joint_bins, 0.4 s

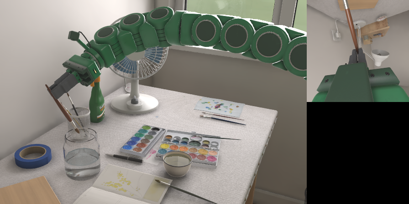R joints -65 24 14 5 55 25 94, 500 826 1031, -38 80 -46, -90 -43 1, 7. Camera -421 888 1381, 87 -32 -39, -33 -94 3

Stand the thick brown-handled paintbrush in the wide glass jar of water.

126 130 134 135 135 125 94 0
